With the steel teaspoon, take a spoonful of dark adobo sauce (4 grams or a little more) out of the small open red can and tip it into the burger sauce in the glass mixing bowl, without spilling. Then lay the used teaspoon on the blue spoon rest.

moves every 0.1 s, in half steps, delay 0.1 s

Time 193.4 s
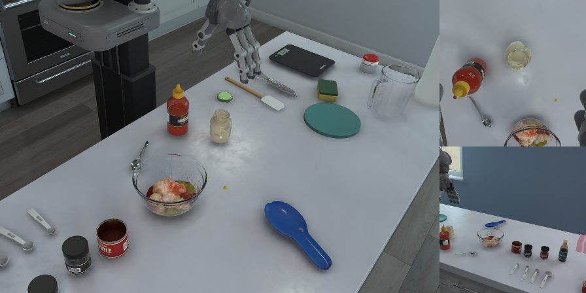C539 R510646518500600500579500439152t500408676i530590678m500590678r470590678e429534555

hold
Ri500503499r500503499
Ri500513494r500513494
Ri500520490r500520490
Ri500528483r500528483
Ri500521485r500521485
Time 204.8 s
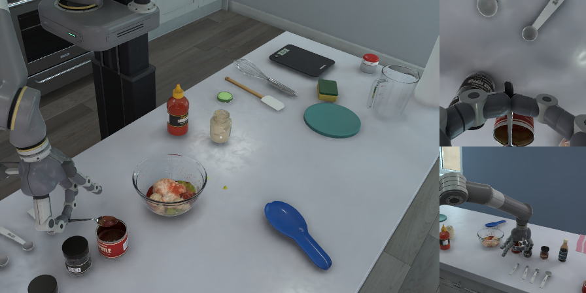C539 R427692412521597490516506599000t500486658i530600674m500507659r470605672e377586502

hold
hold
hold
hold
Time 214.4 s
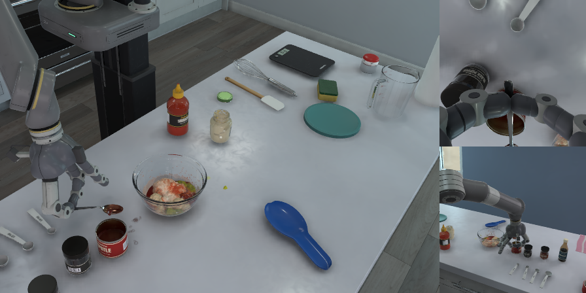C539 R431687419516597485519512598000t500486658i530600674m500507660r470605672e370582506

R557466589501492512500
R559476590496490518500
R554476581492490534500
R550470566489492550500e614442520
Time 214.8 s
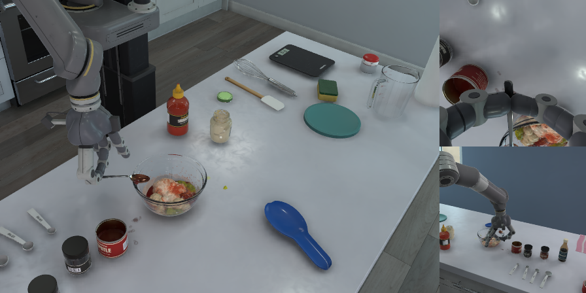C539 R442680438505599484511515598000t500486658i530600674m500507660r470605672e376568511

R540466542486492562500e622476506
R532466521483492567500e624508492
R533468510483490569500e631530486
R542474510483490569500e636546488
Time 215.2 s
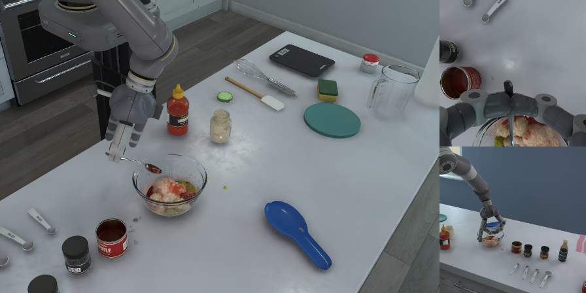C539 R450672446464589472494528596000t500486658i530600674m500507660r470605672e401561513

R542482510486490562500e632548499
R535490509489490550500
R520494504493494530500
hold
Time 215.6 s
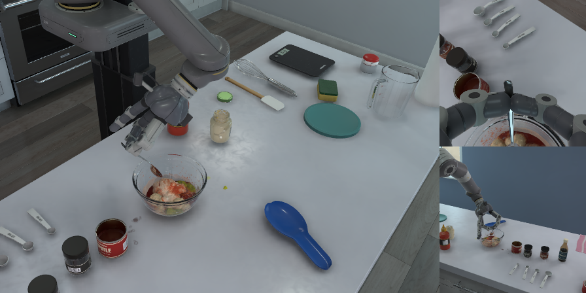C539 R457668448435565461474530592000t500486658i530600674m500506660r470605672e426569513

hold
R498500499
hold
hold
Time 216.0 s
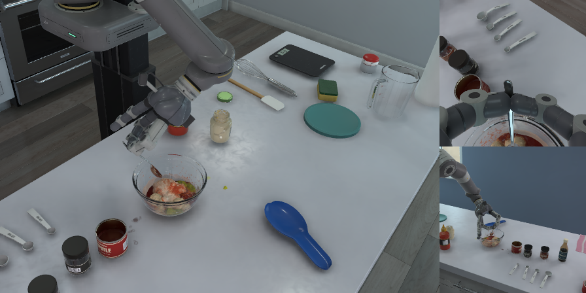C539 R457668448434564460474530592000t500486658i530600674m500506660r470605672e430570514

hold
hold
hold
hold
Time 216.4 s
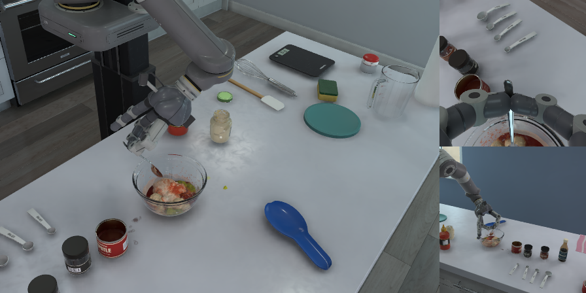C539 R457668448434563460474530592000t500486658i530600674m500506660r470605672e430570514

R470490478503506484500
R441482452506512468500
R421482421508516468500e404494475
R420490403511518481500e439526469
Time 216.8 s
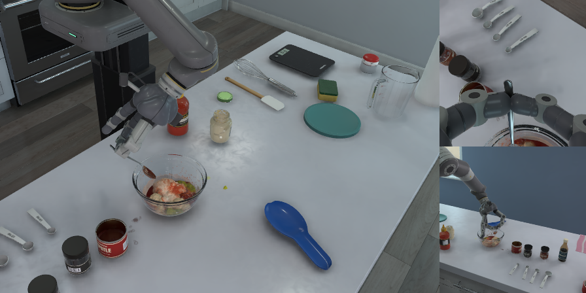C539 R449666440441573466484530594000t500486658i530600673m500506660r470605672e421567512

R440502399509516500500e491554470
R455510405505510513500
R468518420500504524500
R480524432497500531500
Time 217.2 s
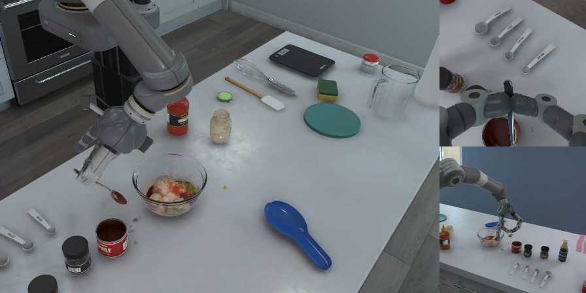C539 R436667419437574477493524597000t500486658i530600674m500506660r470605672e417578506

R495520456496498524500
R501508483497498512500
R498498499
R498498504497498501500
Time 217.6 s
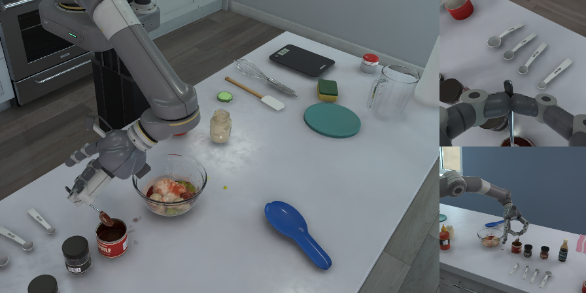C539 R434670411427564477490524597000t500486658i530600674m500506660r470605672e429593504

R502500501
hold
R504516500495496506500
R515544500489490515500
